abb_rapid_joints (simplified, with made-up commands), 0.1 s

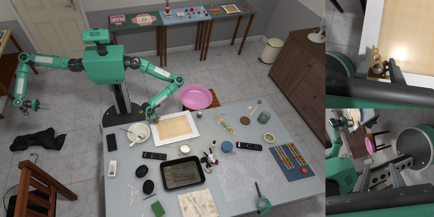R joints 46 103 -76 97 -24 87 -32, 319 -519 210, -11 88 -47, 5 -46 -88, 42. L joints 35 65 -57 123 -128 107 151, 409 411 68, -8 40 -91, 98 18 -1, 40. Torso joints 628. Base. Camera 1423 409 1545, -61 3 -80, 6 100 -1
T_ROB_R: MoveAbsJ [46.4,103.1,-76.3,97.0,-24.3,87.0,-32.3], v10, fine, tool0;
T_ROB_R: g_MoveTo 41.8;
T_ROB_L: MoveAbsJ [34.8,65.4,-56.5,122.9,-128.2,107.2,151.2], v10, fine, tool0;
T_ROB_L: g_MoveTo 39.8;
Set_torso [627.5];
Set_base [0.0,0.0,0.0];

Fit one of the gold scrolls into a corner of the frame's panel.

T_ROB_L: MoveAbsJ [34.4,64.7,-57.1,118.8,-129.9,104.6,148.7], v200, fine, tool0;
T_ROB_L: g_MoveTo 36.8;
